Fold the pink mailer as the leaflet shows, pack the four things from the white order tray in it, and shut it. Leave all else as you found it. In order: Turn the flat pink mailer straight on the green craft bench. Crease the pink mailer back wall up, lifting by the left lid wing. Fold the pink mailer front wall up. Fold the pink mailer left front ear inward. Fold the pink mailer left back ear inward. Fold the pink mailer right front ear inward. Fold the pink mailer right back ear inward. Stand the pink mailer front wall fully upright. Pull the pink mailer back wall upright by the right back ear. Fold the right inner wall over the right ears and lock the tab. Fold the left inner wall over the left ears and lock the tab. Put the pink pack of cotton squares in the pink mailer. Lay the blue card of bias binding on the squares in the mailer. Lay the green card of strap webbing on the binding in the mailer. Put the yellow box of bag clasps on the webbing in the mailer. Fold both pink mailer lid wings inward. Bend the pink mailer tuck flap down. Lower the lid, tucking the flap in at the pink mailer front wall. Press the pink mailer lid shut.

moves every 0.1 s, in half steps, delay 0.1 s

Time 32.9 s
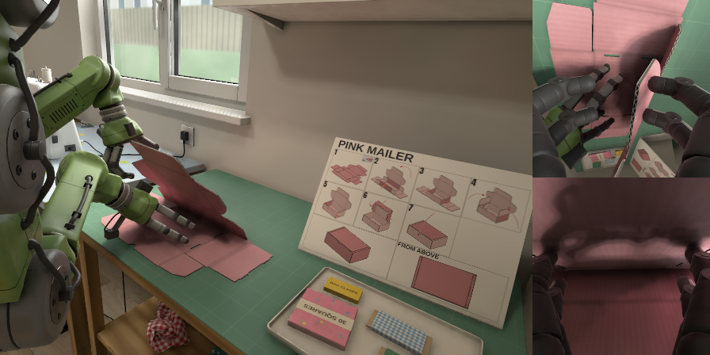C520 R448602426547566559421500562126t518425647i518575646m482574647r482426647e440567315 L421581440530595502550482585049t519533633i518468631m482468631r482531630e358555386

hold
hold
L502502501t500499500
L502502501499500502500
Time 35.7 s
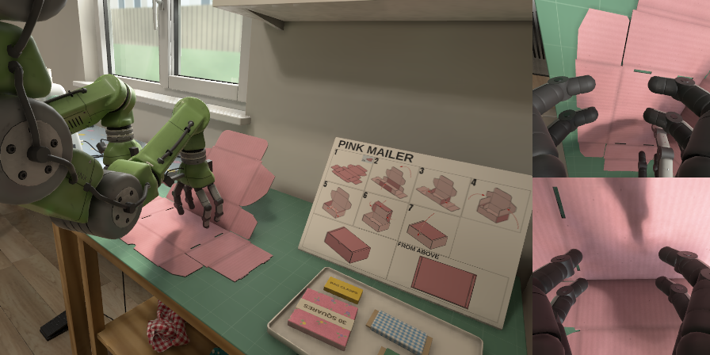C520 R467598433504600505422500562079t518452647i518547646m482548647r482452647e446554359 L424593429509600504553492584048t519532631i518468631m482468631r482532631e355552386

R520514509478500519500 L514538430511532495500e460524494
R514530505481500516500e525470544 L511538452508534488500e463528494
R506546499485500511500e517484529 L510536468506534485500e479516495
R498540496491500506500 L508524481503526485500
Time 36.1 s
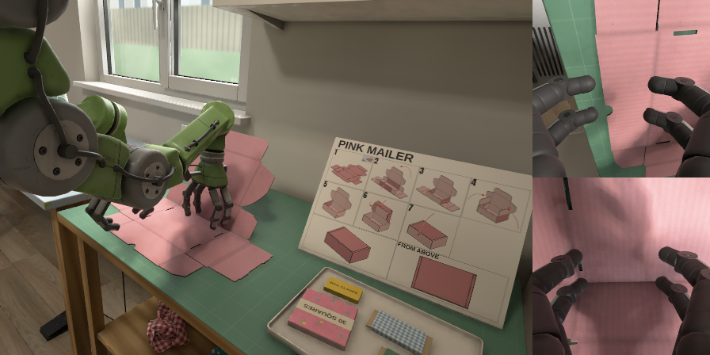C520 R471602434492599489422500562079t518452647i518547646m482548647r482452647e451548369 L427601415514599510571483568048t519532631i518468631m482468631r482532631e346556384

R496522495 L501512491
R498522492
R498522492496500502500r500502501 L502500501500500500500
hold
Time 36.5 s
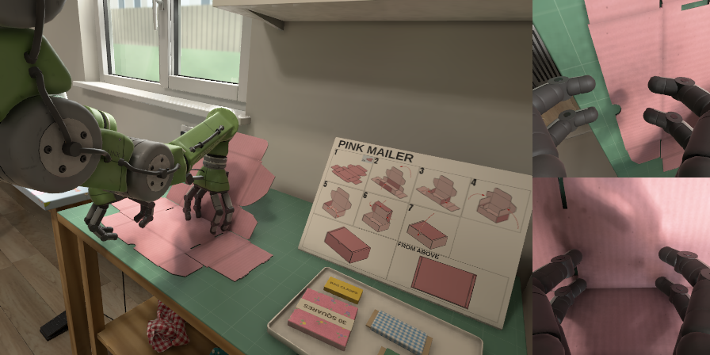C520 R470604435491599488422500562079t518452647i518547646m482548646r482451646e452548370 L428603414520598509576479562048t519532631i518468631m482468631r482532631e344557384

L502500501
Rm500500502r500502502
Rr500503502
L503502502
hold
Rm500501501
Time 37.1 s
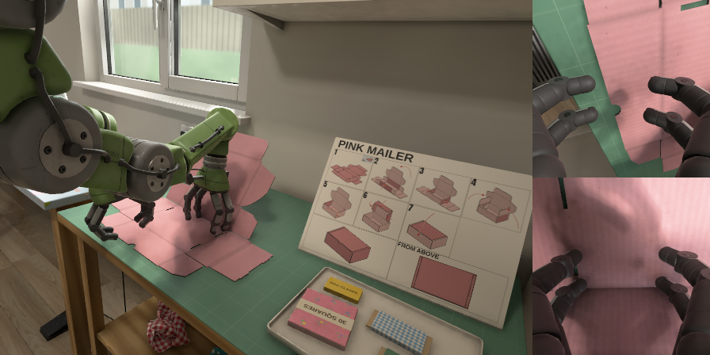C520 R470604435491599488422500562079t518452647i518547646m482548646r482451646e452548370 L428603414520598509576479562048t519532631i518468631m482468631r482532631e344557384

hold
Rr500504501
L502504501
L507518505495500497500
L509528508492502494500
Rm500501502 L510522510495512497500
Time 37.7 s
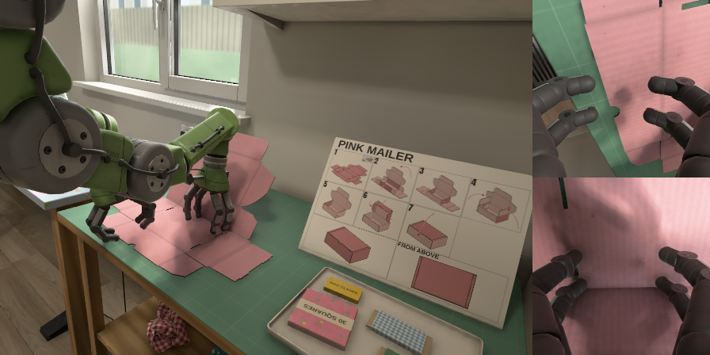C520 R470604435491599488422500562079t518452647i518547646m482548646r482451646e452548370 L429606414521597507575479562048t519532631i518468631m482468631r482532631e345558383

L512508508500522500500
L509498504513514502500
Rr500504501 L505496503528500502500i500503501
Rm500501501 L502494504534494504500i500506500
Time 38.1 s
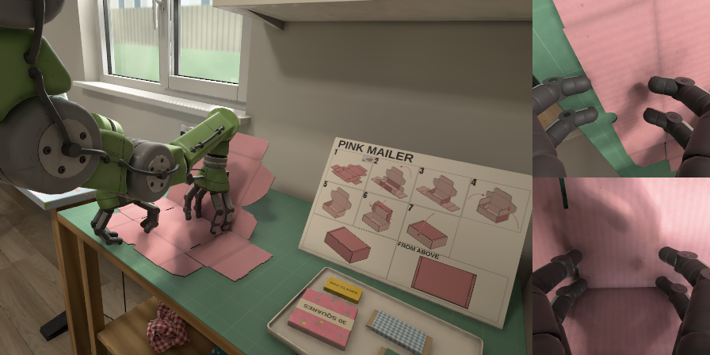C520 R471604435490599489422499562079t518452647i518547646m482548647r482452646e452548370 L430607415521597513580475554053t519532631i518463631m482468631r482532631e345558384

L503492507531490504500i500507499
Rr500504501 L503494509523480506500i500508499
L502496511515468503500i500509498
L499496512503464495500i500510498
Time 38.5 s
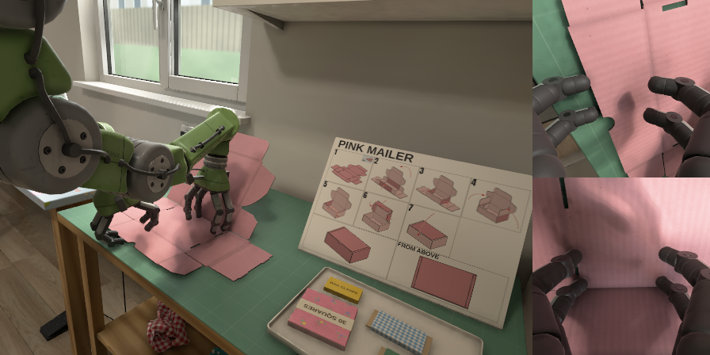C520 R471604435490599489422499563079t518452647i518547646m482548647r482452646e452548370 L430606417515594530575469558053t519532631i518463632m482468631r482532631e346559387

L498498511495466487500
L495498511490468483500i500510497
L493500510488468479500m500502500
Rm500500501 L493498507487472477500i500509497m500503499
